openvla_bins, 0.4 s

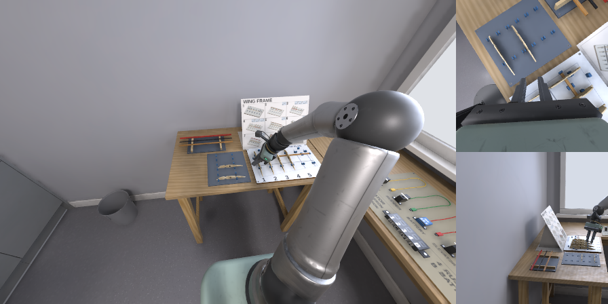R 138 47 771, -43 51 74, 38 -65 66, 24. Base. Camera 1500, 0 -72 -69

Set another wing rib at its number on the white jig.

80 144 113 127 88 88 55 128 128 128
